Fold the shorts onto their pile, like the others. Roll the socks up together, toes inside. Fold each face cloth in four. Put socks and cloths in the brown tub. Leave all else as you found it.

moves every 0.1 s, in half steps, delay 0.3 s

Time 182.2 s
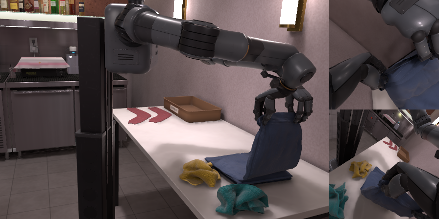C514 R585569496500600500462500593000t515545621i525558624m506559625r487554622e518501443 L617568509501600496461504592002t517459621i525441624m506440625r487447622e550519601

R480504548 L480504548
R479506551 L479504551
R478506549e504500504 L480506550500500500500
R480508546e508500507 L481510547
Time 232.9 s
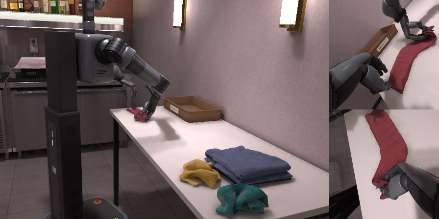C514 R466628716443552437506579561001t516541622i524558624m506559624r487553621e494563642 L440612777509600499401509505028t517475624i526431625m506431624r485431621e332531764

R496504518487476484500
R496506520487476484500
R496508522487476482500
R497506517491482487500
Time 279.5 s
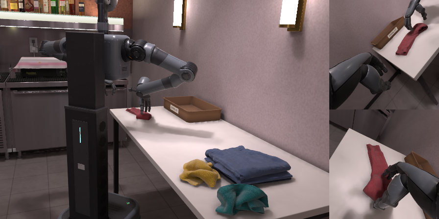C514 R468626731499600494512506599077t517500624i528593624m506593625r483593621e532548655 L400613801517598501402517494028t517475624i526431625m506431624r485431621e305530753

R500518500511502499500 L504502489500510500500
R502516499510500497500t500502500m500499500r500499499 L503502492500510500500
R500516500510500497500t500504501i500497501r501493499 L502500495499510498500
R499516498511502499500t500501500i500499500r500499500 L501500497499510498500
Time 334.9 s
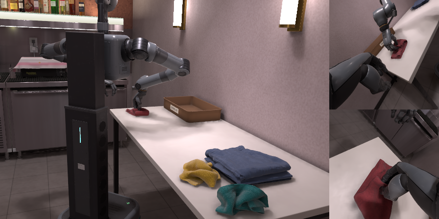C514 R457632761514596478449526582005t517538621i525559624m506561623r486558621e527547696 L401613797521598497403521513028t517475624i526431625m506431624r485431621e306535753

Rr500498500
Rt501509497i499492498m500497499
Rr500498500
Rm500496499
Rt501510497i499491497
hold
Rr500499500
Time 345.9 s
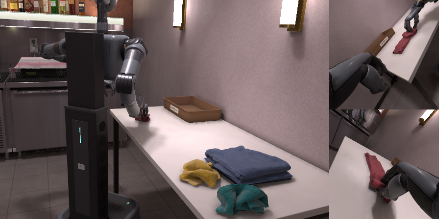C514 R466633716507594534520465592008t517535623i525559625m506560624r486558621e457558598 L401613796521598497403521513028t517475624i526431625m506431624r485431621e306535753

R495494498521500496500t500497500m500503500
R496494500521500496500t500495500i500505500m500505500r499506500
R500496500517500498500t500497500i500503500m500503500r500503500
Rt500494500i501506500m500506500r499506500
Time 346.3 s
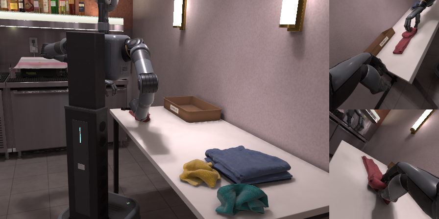C514 R467632716510588546518452586019t517529624i525565625m506564624r486564621e481557600 L402613796520598497403521513028t517475624i526431625m506431624r485431621e306535753

R501500502500500500500t500497500i500503500m500503500r500502500
R498498505496500500500t500494500i501506500m500506500r499506500
R498498505494500501500t500497500i500502500m500502500r500502500
R500498504492500502500t500494500i501506500m500506500r499506500
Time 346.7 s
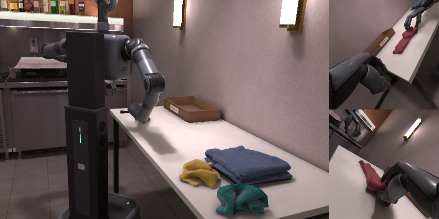C514 R466631716512581558517441579029t517524624i526570625m506570624r485570621e488557603 L401613796521598497403521513028t517475624i526431625m506431624r485431621e306535753

R503498505492500502500t500497500i500502500m500502500r500503500
R502498508494498501500t500494500i501506500m500506500r499506500e479502493
R502498508494500501500t500497500i500502500m500502500r500502500e477504494
R501498506492500502500t500494500i501506500m500506500r499506500e477504494
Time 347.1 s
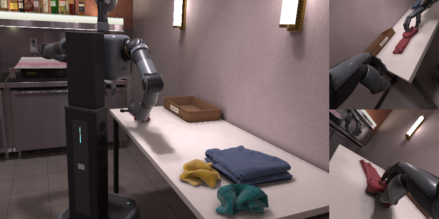C514 R466630717511583554517444581039t517519624i526575625m506575624r485575621e486557602 L401613797521598497403521513028t517475624i526431625m506431624r485431621e306535753

R499496507492500502500t500497500i500503500m500502500r500502500
R500498509494500501500t500494500i501506500m500506500r499506500
R500500509494500501500t500497500i500502500m500503500r500502500
R503498510494500501500t500494500i501506500m500506500r499506500
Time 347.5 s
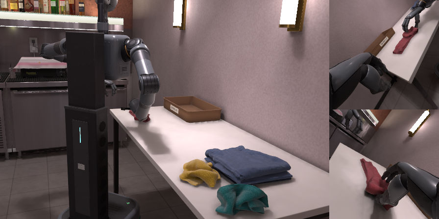C514 R466630718510586550517449584049t517514624i527579625m506580625r484580621e481558601 L401613796521598497403521513028t517475624i526431625m506431624r485431621e306535753

R502498508494500501500t500497500i500503500m500503500r500503500
R500498509492500502500t500494500i501506500m500506500r499506500
R501498511492502502500t500497500i500503500m500503500r500503500e441510503
R503498510490502503500t500494500i501506500m500506500r499506500e445510507
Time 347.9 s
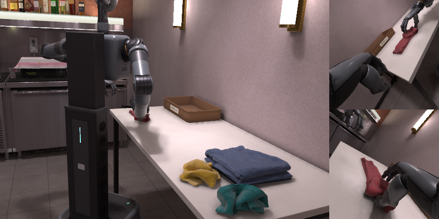C514 R466630720509589545518454587060t517509624i527584625m506585625r484585621e473560600 L401613796521598497403521513028t517475624i526431625m506431624r485431621e306535753

R501500511487498502500t500496500i500503500m500503500r500504500e476514510
R497504513486498503500t500494500i501505500m500506500r499506500e554518513
R499508512481498503500e603520522
R502510508479498504500t500496500i500505500m500505500r500504500
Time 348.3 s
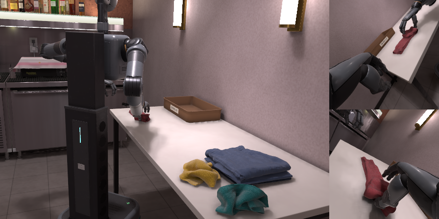C514 R467630722508592539519460590070t517503624i528590625m506590625r484590621e461562600 L401613796521598497403521513028t517475624i526431625m506431624r485431621e306535753

R501510506478498505500t500499500i500502500m500502500r500501500 L502500499
R500508504479498504500
R499508503479500504500m500499500r500497500
R499508503479500504500t501506501i500497501m500498500r500495500
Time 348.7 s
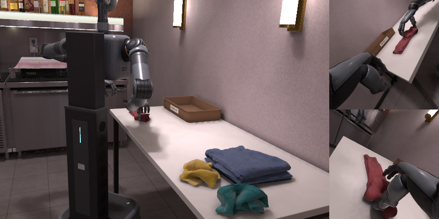C514 R466631724505596528519472594082t516497624i528595625m506596625r483596621e476566605 L401613797521598497403521513028t517475624i526431625m506431624r485431621e306535753

R499506503481500503500t500501500i500499500m500499500r500498500
R503504501t501507501i500496500m500498500r500497500
Rt500511501i500494500m500497500
R500500500500500500500t500512501i500494501m500496500r500497500
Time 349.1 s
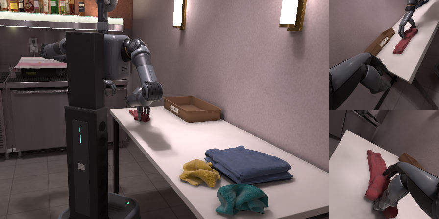C514 R466633724502599514519486597083t516497624i528596625m506597625r483595621e486569611 L401613796521598497403521513028t517475624i526431625m506431624r485431621e306535753

Rt500506500i500497500r500497500
Rt500500499r500497500
Rt500496499i500501499r500497500
Rm500498500r500497500
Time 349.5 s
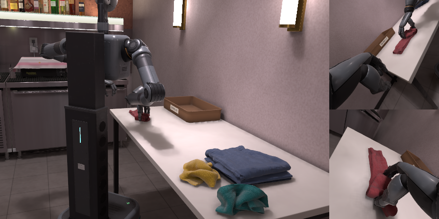C514 R466634724501600508519492598067t517508625i527590625m506593625r483591621e488570613 L401613796521598497403521513028t517475624i526431625m506431624r485431621e306535753

Ri500499500r500496500
R499498498i500499500r500498500
Rt500497500i500501500m500501500r500502500
R499500498502498499500i500501500m500499500r500504500
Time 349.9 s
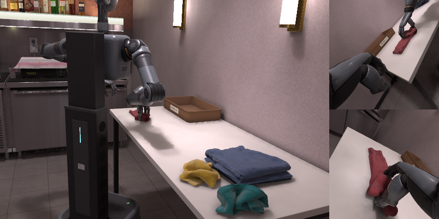C514 R466634724501600508519492598068t517507624i527590625m506591625r484587621e488570613 L401613796521598497403521513028t517475624i526431625m506431624r485431621e306535753

R498500496m500499500
R500500496502500499500m500499500r500498500
R498500496503500501500t500505500i500497500m500499500r500496500
R498500496t501512500i500493500m500497500
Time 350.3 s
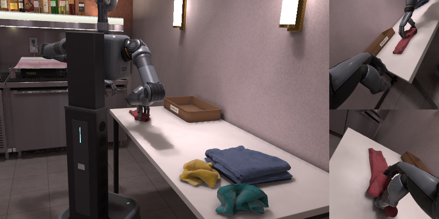C514 R466634724502600509518491598070t517504624i528590625m506590625r484589621e488570613 L401613796521598497403521513028t517475624i526431625m506431624r485431621e306535753

R501500497502498499500t501515500i499491500m500496500
R501500497t501514499i499492500m500494500r500497500
R498500496502500499500t500512498i499491499m500492499r501494500
R497500495t500511498i499490499m500491499r501491500
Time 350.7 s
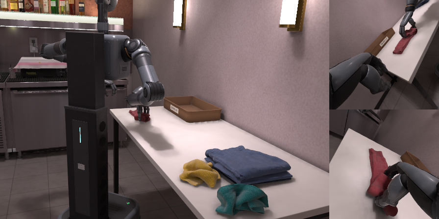C514 R466634723501599510518490598060t517511624i527586625m506588625r484586621e487569611 L401613796521598497403521513028t517475624i526431625m506431624r485431621e306535753

R498500496504498500500t500510498i499490499m500491499r501490500
R498500496t500509498i499492499m500491499r501491500
R498500496503498501500t500505499m500493500r501492500
R500500496504498498500t500505499i500495499m500494500r501494500
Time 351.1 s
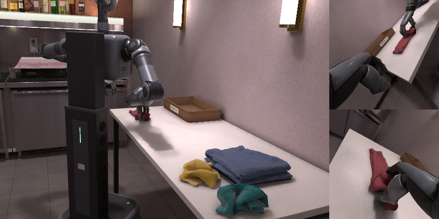C514 R466634723502599511517488598035t517525623i526574624m506579624r485579621e487568610 L401613796521598497403521513028t517475624i526431625m506431624r485431621e306535753

R500500496504496498500t500501500i500497500r500495500
R499500494504496500500t500505500i500495500m500496500r500496500
R499500494504498500500m500496500r500496500
Rt500502500r500496500
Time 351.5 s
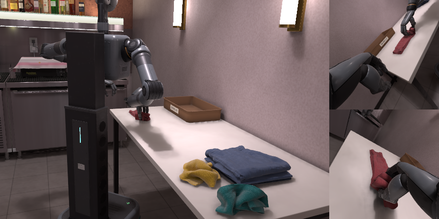C514 R465634722502599514515486598021t517532621i525567623m506571624r485569621e486567609 L401613796521598497403521513028t517475624i526431625m506431624r485431621e306535753

Rt500499500r500496500
Rt500497501m500498500r500496500
Rt500496501i500501500m500499500
Ri500501501m500500501
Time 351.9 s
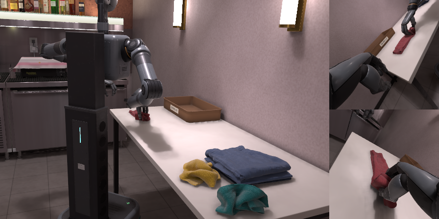C514 R465634721502599516514483598015t517535622i525564624m506567624r486565621e485565607 L401613796521598497403521513028t517475624i526431625m506431624r485431621e306535753

Rt500497501
Ri500501501
Rm500499500
Rr500499500
Rt500499500r500500499
R501500502t500496500i500503500m500503500r500505500
R499500503498500501500t500494500i500505500m500505500r499509500
R500500504t500490500i501510500m500510500r499513500
R502500504497500499500t500496500i500504500m500504500r499507500
R504500503496502500500t500493500i501507500m500507500r499509500
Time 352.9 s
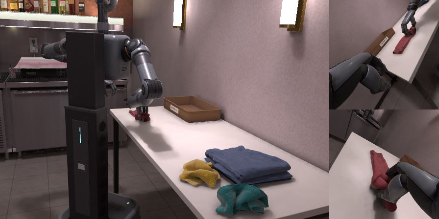C514 R465634721502599516514483598022t517528623i525566625m506566624r486562621e485565607 L401613796521598497403521513028t517475624i526431625m506431624r485431621e306535753

Rt500497500i500502500m500503500r500504500
R502498504t500492500i501507500m500508500r499508500
R503498505496500500500t500497500i500503500m500503500r500503500
R504498504491500500500t500493500i501507500m500507500r499507500
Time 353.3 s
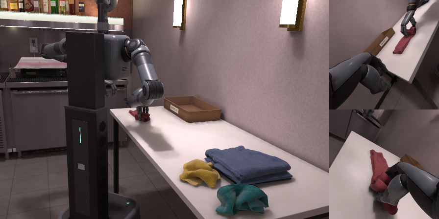C514 R465634722502599514514486598037t517520623i526574625m506573625r485573621e486566609 L401613796521598497403521513028t517475624i526431625m506431624r485431621e306535753

R504498504487502502500t500497500i500503500m500503500r500503500
R504494504486500503500t500493500i501506500m500506500r499506500
R504492504486500503500t500497500i500503500m500503500r500503500
R505492506484500504500t500494500i501506500m500505500r500505500
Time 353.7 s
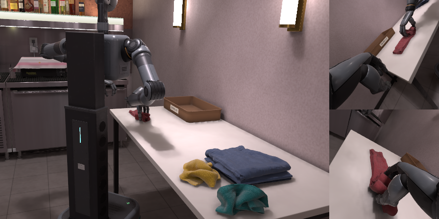C514 R466633723502599511515489598049t517514623i527580625m506580625r484580621e489567611 L401613796521598497403521513028t517475624i526431625m506431624r485431621e306535753

R505492506483500502500t500497500i500503500
R507492510485498501500t500496500i500504500m500504500r500504500e529512535
R507492514486498503500
R506492521484498504500
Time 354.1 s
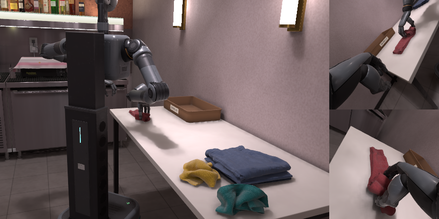C514 R467632723500600501515499599059t517509623i527584625m506585625r484585621e494570616 L401613796521598497403521513028t517475624i526431625m506431624r485431621e306535753

R504492525486498503500i500499500m500499500r500499500
R502492526487496502500i500499500m500499500r500499500
R503494523491494500500t500501500
R503494523493494499500m500499500r500499500
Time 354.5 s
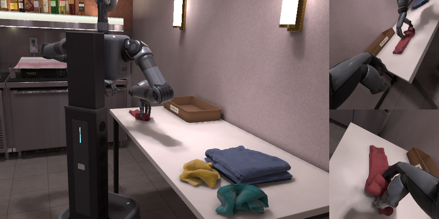C514 R468630726498599488514512598068t517505623i527589625m506589625r484589621e499573624 L401613796521598497403521513028t517475624i526431625m506431624r485431621e306535753

R500496522496494500500t500503500i500499500r500496500
R500498522496494502500t500508500i500496500m500498500r501494500
R500498522498492501500t500502500i500499500m500499500r500497500
R498498523502490499500t500506500i500497500m500497500r500496500
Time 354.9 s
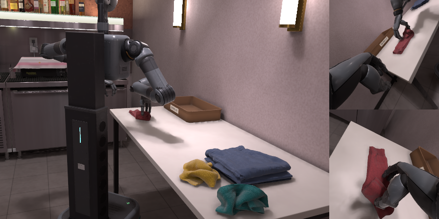C514 R469629731498598480510520597067t517505623i527588625m506588625r484588621e502577633 L401613796521598497403521513028t517475624i526431625m506431624r485431621e306535753

R498500523504490500500t500499500i500499500r500501500
R499500521506490499500
R498498519507490501500t500499500i500499500
R497500517509492500500m500499500
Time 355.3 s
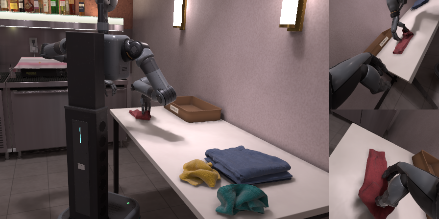C514 R469629736499598479504521598060t517510623i527586625m506586625r484583621e503579639 L401613796521598497403521513028t517475624i526431625m506431624r485431621e306535753

R498502514509492500500t500502500r500496500
R497502513510492502500t500501500i500499500m500499500r500499500
R498502510509494500500
R498502505504496500500
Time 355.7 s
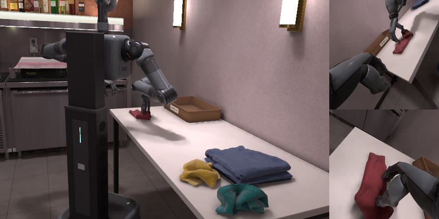C514 R468629741501599484497516599059t517509623i527584625m506585625r484584621e505579642 L401613796521598497403521513028t517475624i526431625m506431624r485431621e306535753

R498500501
hold
hold
hold
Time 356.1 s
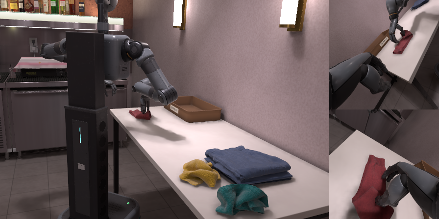C514 R468629743501599489492511599057t517510623i527584625m506584625r484583621e505579641 L401613796521598497403521513028t517475624i526431625m506431624r485431621e306535753

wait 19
R506488499494508501500
R511478499488514499500t500499500r500501500
R511476499486516498500
R509482496485516501500t500498500i500501500m500501500r500502500
